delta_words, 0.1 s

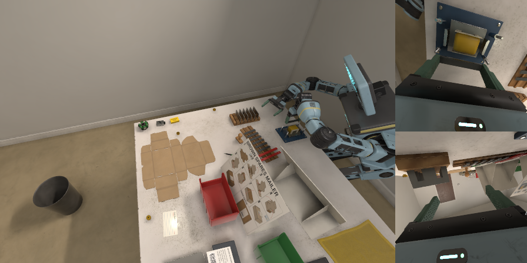R 519 1004 1079, -80 22 -56, 58 6 -81, 110. L 662 1002 959, 1 100 1, -97 1 -25, 95. Base. Camera 1107, -2 75 66, 100 3 0

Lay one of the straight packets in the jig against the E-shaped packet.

R left 22 down 11 away 23 tipnear 3 cw 10 L down 3 tipaway 0 close 13 B500500500
